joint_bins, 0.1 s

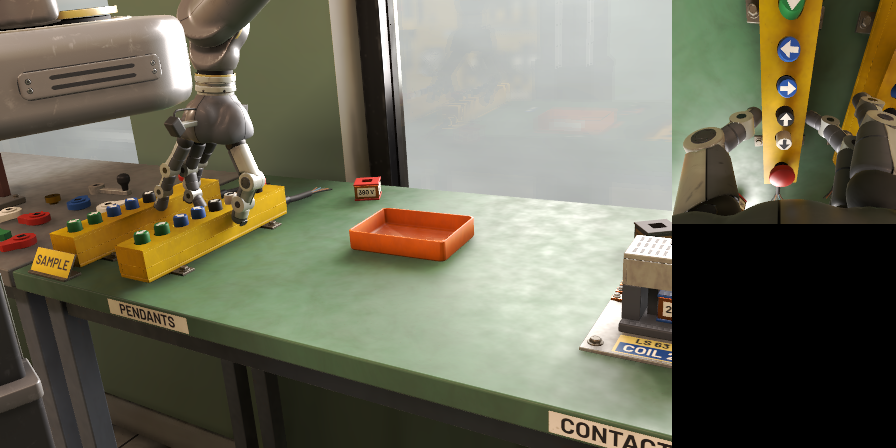R joints 13 74 60 128 107 -61 -167, 319 279 55, -11 5 -99, -36 93 8, 57, tips 0 -42 176, 30 97 176, 0 39 178, -30 94 176. Torso joints 924. Base. Camera -110 -714 371, 51 79 -32, 82 -57 -10

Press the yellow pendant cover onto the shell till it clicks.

132 127 132 130 132 127 126 115 128 128 128 128 136 123 128 129 128 128 137 122 129 128 128 128
